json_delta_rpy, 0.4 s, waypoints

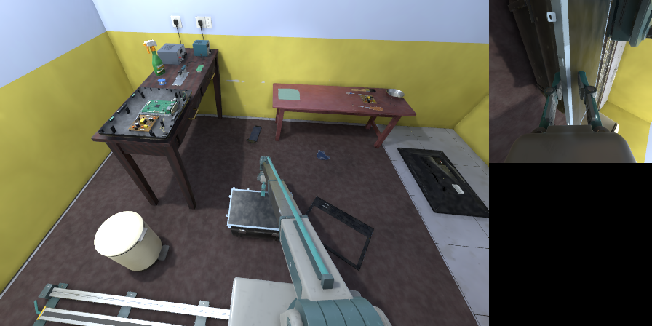R 777 122 246, -73 -1 -68, -68 0 73, 25. Base. Head 6 49. Camera 33 178 1415, 66 7 -75, 10 -100 0

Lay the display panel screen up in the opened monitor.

{"arm": {"position": {"x": 19.6, "y": 0.1, "z": 15.7}, "rotation": {"roll": 0.0, "pitch": -2.0, "yaw": -0.1}, "grip": 0.00}}
